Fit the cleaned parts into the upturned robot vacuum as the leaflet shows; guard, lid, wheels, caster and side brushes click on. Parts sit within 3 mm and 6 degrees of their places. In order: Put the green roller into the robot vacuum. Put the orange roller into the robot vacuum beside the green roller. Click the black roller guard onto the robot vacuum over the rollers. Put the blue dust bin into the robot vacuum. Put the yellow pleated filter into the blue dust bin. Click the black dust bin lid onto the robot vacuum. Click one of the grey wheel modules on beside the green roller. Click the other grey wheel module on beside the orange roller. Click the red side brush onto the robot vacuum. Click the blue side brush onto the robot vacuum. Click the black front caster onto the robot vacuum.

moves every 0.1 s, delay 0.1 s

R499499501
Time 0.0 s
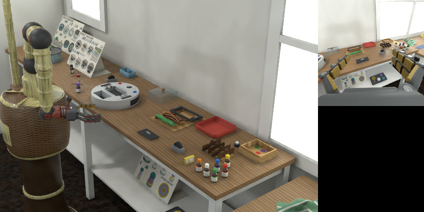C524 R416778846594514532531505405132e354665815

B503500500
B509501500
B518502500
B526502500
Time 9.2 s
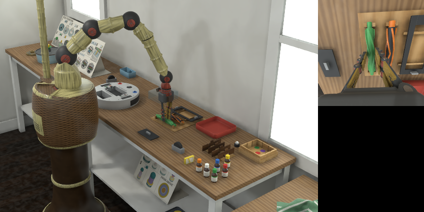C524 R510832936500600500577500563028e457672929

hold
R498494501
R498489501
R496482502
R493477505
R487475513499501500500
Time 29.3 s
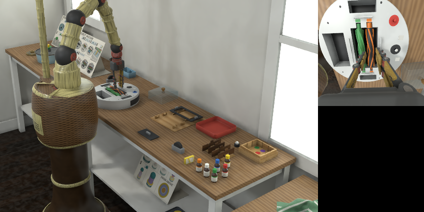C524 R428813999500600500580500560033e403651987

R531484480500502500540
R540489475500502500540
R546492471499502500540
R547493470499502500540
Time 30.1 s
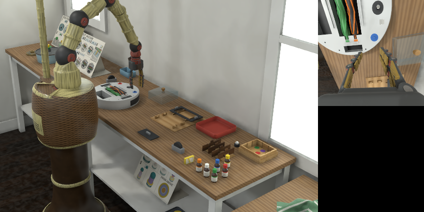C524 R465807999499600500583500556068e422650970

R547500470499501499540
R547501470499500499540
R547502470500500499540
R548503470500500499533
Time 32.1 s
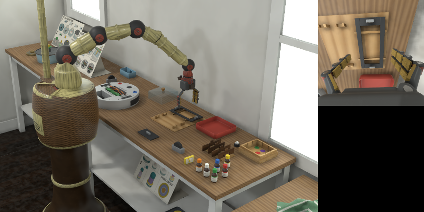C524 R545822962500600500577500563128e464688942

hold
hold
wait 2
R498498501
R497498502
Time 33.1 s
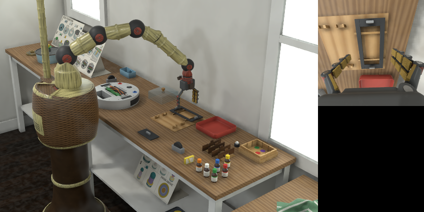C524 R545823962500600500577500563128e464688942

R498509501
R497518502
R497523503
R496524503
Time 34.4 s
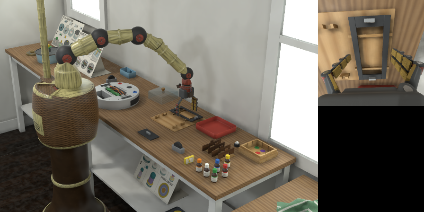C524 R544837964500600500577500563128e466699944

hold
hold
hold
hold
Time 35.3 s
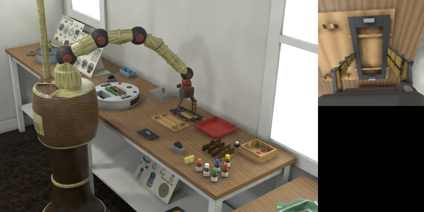C524 R544837964500600500577500563107e466699944

R499486501
R498478501
R498469500
R498462500
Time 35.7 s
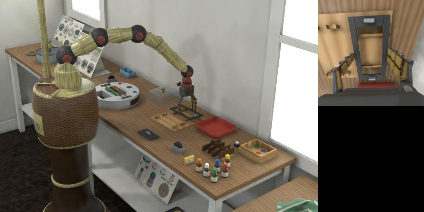C524 R544830964500600500577500563107e464692943

R499460500
R498464500
R498472500
R499480500
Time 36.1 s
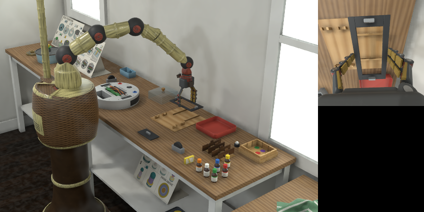C524 R544816964501600500577500563107e461682943

R499488500
hold
hold
hold
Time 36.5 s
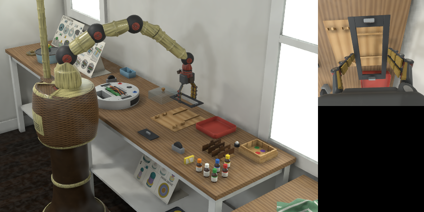C524 R544812964500600500577500563107e461681942

hold
hold
Re504504502 B500505500
B499513500
B498522500
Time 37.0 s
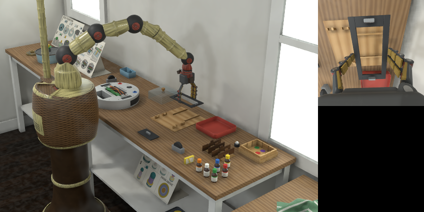C524 R544812964500600500577500563107e459680945

B497531501
B496539501
B495547500
B495553500
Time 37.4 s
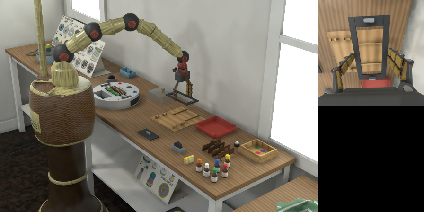C524 R534812977500600500577500563107e449680958

B494559501
R499498500 B493563501
B493566501
B493568501
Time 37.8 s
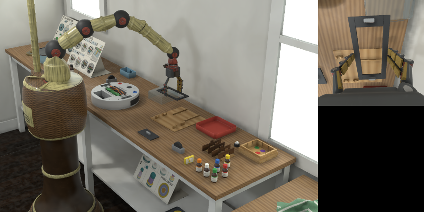C524 R515812999500600500577500564107e432680978

B493569501
B493569501
B493567501
B494563501
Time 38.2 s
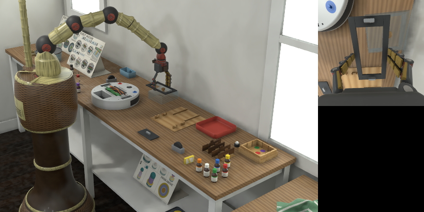C524 R499812999500600500577500564107e414680999

B494558500
B495552500
B495546501
B496539501
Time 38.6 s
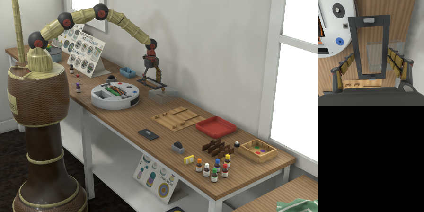C524 R482812999500600500577500564107e399680999

B497530500
B498521500
B499512500
hold
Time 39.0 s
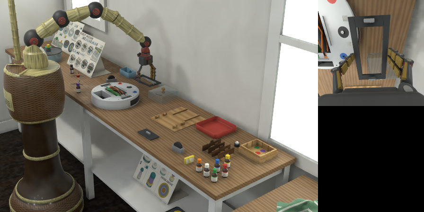C524 R475812999500600499577500564107e393680999

hold
hold
hold
hold
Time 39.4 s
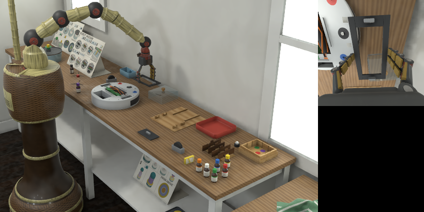C524 R476812999500600500577500564107e393680999

R491496499
R483495495
R472493490500501500500
R461492486
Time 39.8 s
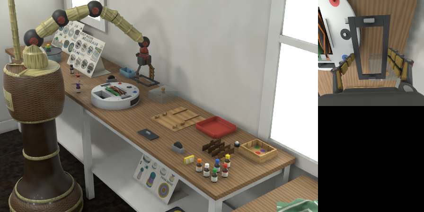C524 R469811999500600500577500563107e390674999

R452494484500501500500
R448496483
R447500482499501501500
R448504482499502501500
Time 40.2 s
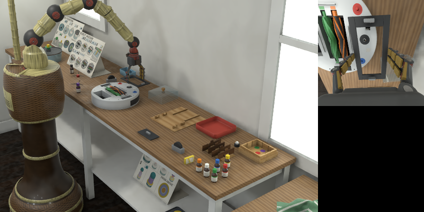C524 R451810999501600500578499563107e380661999

R448508482
R450511482500501501500
R458512485500501501500
R468512489500501501500
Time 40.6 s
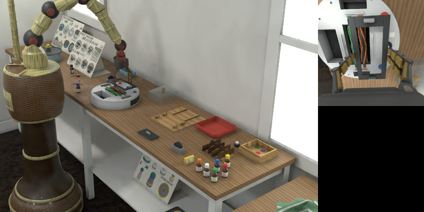C524 R430815999501600500579499561107e375655999

R480510494
R490507497
hold
R498499500
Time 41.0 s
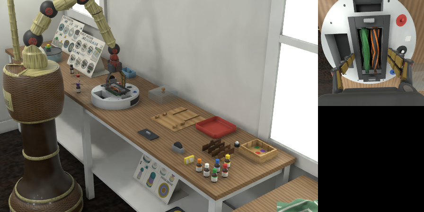C524 R423819999500600500580500560107e375656999

hold
hold
hold
R499501500
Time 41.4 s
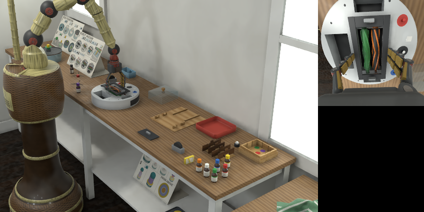C524 R423819999500600500580500560107e375656999

R499504500500501500500
R499505500
R499503500
R499503500
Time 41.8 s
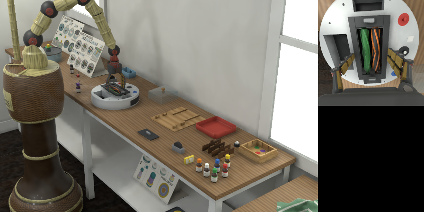C524 R423821999500600500580500560107e376658999

R498503500
hold
hold
hold
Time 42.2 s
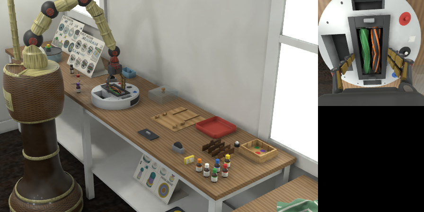C524 R423822999499600500580501560107e377659999

hold
R498499500500500500510
R498499500500500500508
hold
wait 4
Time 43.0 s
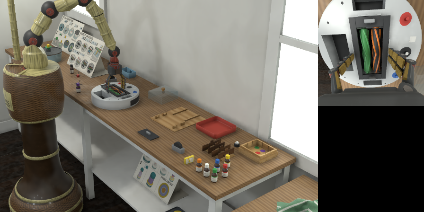C524 R422823999499600500580501560115e377659999

hold
R500495500
R500490500
R499488500500500500465
hold
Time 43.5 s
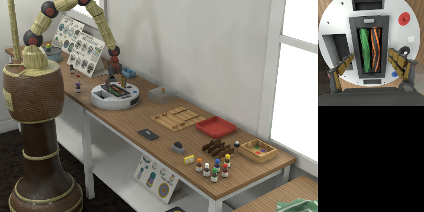C524 R423820999500600500580500560115e376657999

hold
hold
hold
hold
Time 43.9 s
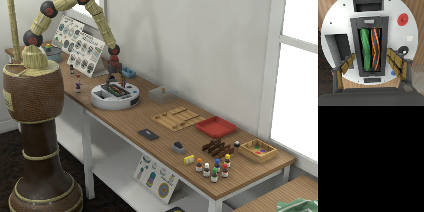C524 R423820999499600500580501560093e376657999

hold
hold
hold
hold
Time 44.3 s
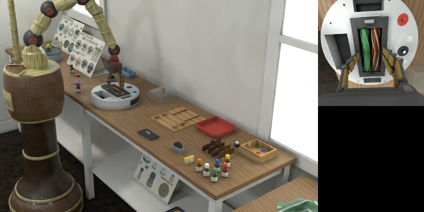C524 R423820999499600500580501560080e376657999

R499501500
R499503500
R499504500
R499506500
R498509500
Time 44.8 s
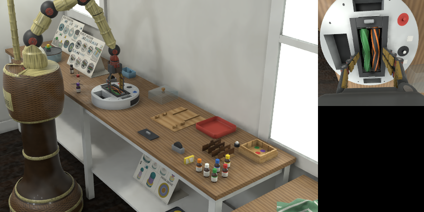C524 R423820999499600500580501560081e376658999

R498511500
hold
hold
hold
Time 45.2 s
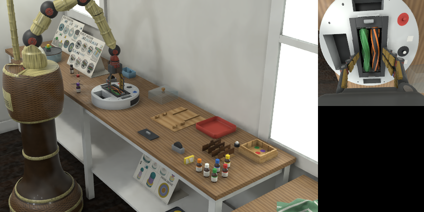C524 R423821999499600499580501560082e377659999

R497508500
R498505500
R498499500
R498491500
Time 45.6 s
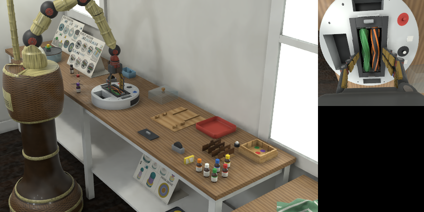C524 R423820999499600500580501560081e376658999

R498482502
R498475506500499499514
R499475516
R501478527500499500500
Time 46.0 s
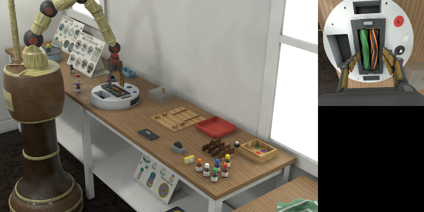C524 R423813999500600500580500560080e371652999

R504483539500498500500
R506487547500497500500
R505490551
R504492552500498500500
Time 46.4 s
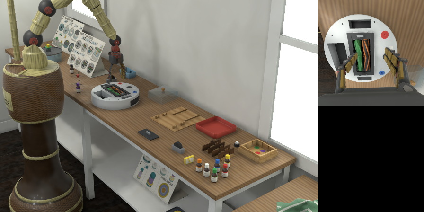C524 R425807999500600499578501563094e369651999

R504492552501498500500
R504492552
R505494552501499500500
R506496552
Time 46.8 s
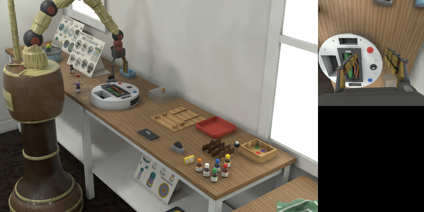C524 R427805999500600499577501564094e368655999

R505499552501499500500
R505500552
R505501551
R505502551
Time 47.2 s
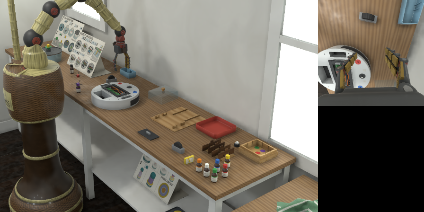C524 R430805999500600499576501565094e368662999

R506504551501501499500
R506506550
R505508550502501500500
R505508550502502500500
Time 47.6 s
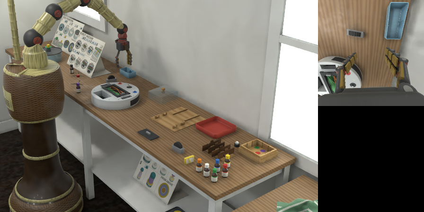C524 R432808999500600498577501564094e369674999

R506509549
R505510548501502499500
R504510544501502499500
R504508538
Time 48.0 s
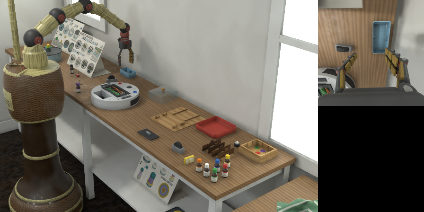C524 R435813999500600498579501562094e369691999

R503505526502501499500
R502503515
R501500506
R500498500501500500500
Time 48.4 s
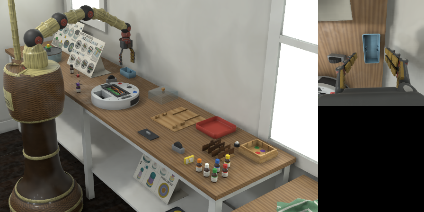C524 R436815999500600499579500561094e369700999

hold
hold
hold
hold
R499498497
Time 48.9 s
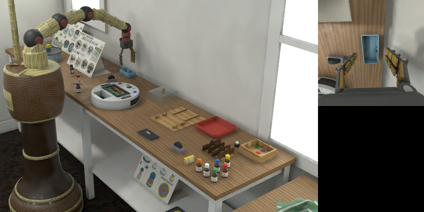C524 R436815999500600500579500561094e370700999

R499498496
hold
hold
hold
R500503497
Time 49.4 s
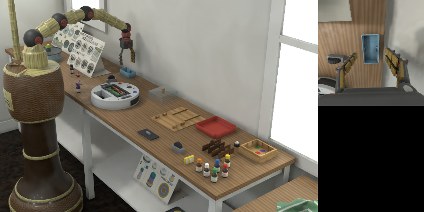C524 R436815999500600500579500561094e370700999

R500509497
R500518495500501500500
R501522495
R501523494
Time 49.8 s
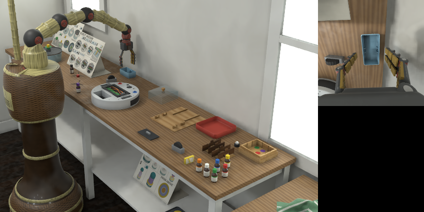C524 R436823999500600499580500560094e371705999

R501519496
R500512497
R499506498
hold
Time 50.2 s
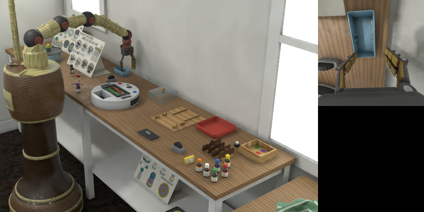C524 R437829999500600500580500560095e371710999

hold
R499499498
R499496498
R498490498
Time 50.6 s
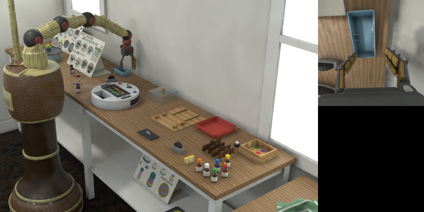C524 R437829999500600499580501560094e371710999

R495483500
R489476504
R482474509
R477477512
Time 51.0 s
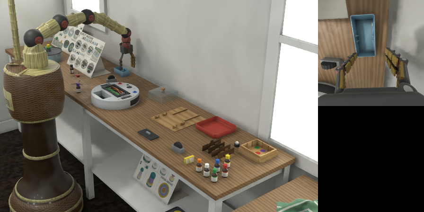C524 R433821999501600500580500560094e369701999

R476483513
R481488510
R487492506
R494496502
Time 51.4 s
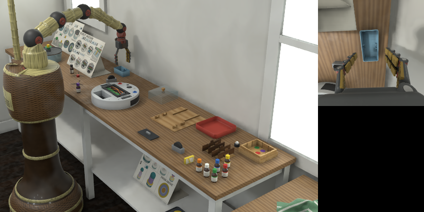C524 R425816999501600500580500560094e364696999

hold
hold
R499497498
R499498498
